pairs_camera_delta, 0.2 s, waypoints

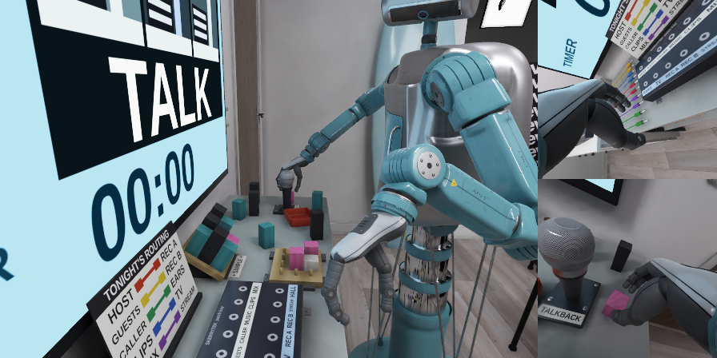R 82 38 1412, -9 99 -4, -94 -8 33, 47, tips 15 16 124, 21 78 125, 4 78 125. L 137 187 501, 11 99 -7, 96 -9 27, 58, tips 15 -10 124, 21 -83 125, 4 -84 125. Base. Camera 482, -1 -96 -27

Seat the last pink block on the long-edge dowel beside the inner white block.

R: position x=-1 y=+20 z=+1 rotation rx=+0.2 ry=+0.0 rz=-0.2 grip=-30 thumb thumb_x=+0 thumb_y=+13 thumb_z=-1 index index_x=+0 index_y=-16 index_z=+0 middle middle_x=+0 middle_y=-12 middle_z=+0 | L: position x=+0 y=+0 z=+0 thumb thumb_x=+0 thumb_y=+0 thumb_z=+0 index index_x=+0 index_y=+0 index_z=+0 | base forward=+0 left=+0 turn_left=+0.0
